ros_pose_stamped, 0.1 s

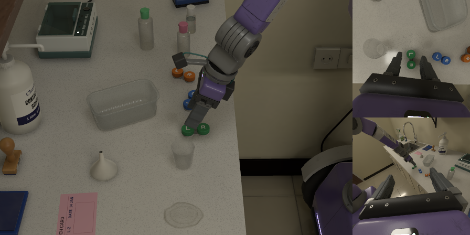R 372 -154 336, 45 85 -28, 87 -48 -7, 94. L 576 257 63, 39 -4 -92, -12 -99 0, 48. Camera 583 1220 919, 2 -74 -67, -100 -1 -2
right_pose: {position: {x: 0.3721, y: -0.1545, z: 0.3356}, orientation: {x: -0.700, y: -0.389, z: -0.501, w: 0.329}}
right_gripper: {position: 0.0940}
left_pose: {position: {x: 0.5760, y: 0.2572, z: 0.0629}, orientation: {x: 0.978, y: -0.057, z: 0.201, w: 0.011}}
left_gripper: {position: 0.0481}

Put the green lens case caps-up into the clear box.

right_pose: {position: {x: 0.3720, y: -0.1543, z: 0.3357}, orientation: {x: -0.700, y: -0.389, z: -0.501, w: 0.329}}
left_pose: {position: {x: 0.5773, y: 0.2569, z: 0.0563}, orientation: {x: 0.978, y: -0.057, z: 0.201, w: 0.011}}
